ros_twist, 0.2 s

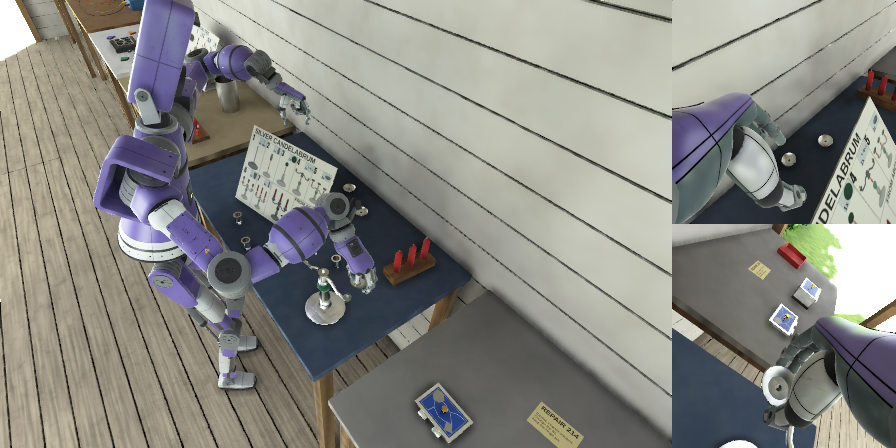R 533 -329 190, -2 0 -100, 54 -84 -1, 47, tips 15 15 125, 24 77 126, 6 77 125, -10 40 65. L 381 265 332, 4 -34 -94, -100 -9 -1, 37, tips 15 -11 124, 15 -82 125, 6 -44 74, -10 -40 66. Base. Camera 424 -980 1035, 5 72 -70, 100 -8 -1

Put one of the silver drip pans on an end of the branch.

right_twist: {linear: {x: -0.113, y: -0.104, z: 0.091}, angular: {x: 0.00, y: 0.04, z: 0.23}}
right_gripper: {position: 0.045}
right_thumb: {thumb_x: 0.000, thumb_y: 0.000, thumb_z: 0.000}
right_index: {index_x: 0.000, index_y: 0.000, index_z: 0.000}
right_middle: {middle_x: 0.000, middle_y: 0.000, middle_z: 0.000}
right_ring: {ring_x: 0.000, ring_y: 0.000, ring_z: 0.000}
left_twist: {linear: {x: 0.000, y: 0.000, z: 0.000}, angular: {x: 0.00, y: 0.00, z: 0.00}}
left_gripper: {position: 0.037}
left_thumb: {thumb_x: 0.000, thumb_y: 0.000, thumb_z: 0.000}
left_index: {index_x: 0.000, index_y: 0.000, index_z: 0.000}
left_middle: {middle_x: 0.000, middle_y: 0.000, middle_z: 0.000}
left_ring: {ring_x: 0.000, ring_y: 0.000, ring_z: 0.000}
cmd_vel: {linear: {x: 0.000, y: 0.000}, angular: {z: 0.00}}
